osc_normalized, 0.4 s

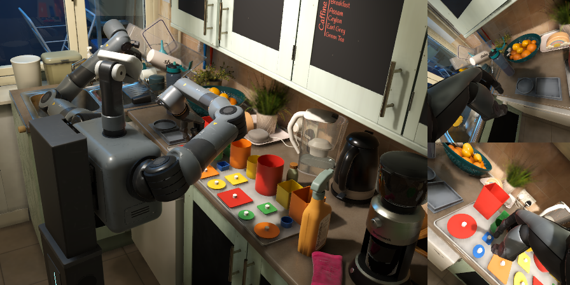R 474 227 1031, 1 0 -100, 100 4 1, 5, tips 17 31 123, 25 61 124, 6 44 75, -13 40 66. L 405 551 1216, 0 0 -100, -82 -57 0, 14, tips 17 -25 123, 25 -67 125, 6 -44 75, -13 -40 67. Base. Camera -445 -1088 1826, 55 70 -45, 80 -60 4

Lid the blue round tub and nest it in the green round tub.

[0.002, -0.004, -0.367, 0.000, 0.000, 0.000, 0.83, 0.000, 0.000, 0.000, 0.000, 0.000, 0.000, 0.000, 0.000, 0.000, 0.000, 0.000, 0.000, 0.000, 0.000, 0.000, 0.000, 0.000, 0.000, 0.70, 0.000, 0.000, 0.000, 0.000, 0.000, 0.000, 0.000, 0.000, 0.000, 0.000, 0.000, 0.000, 0.000, 0.000, 0.000]
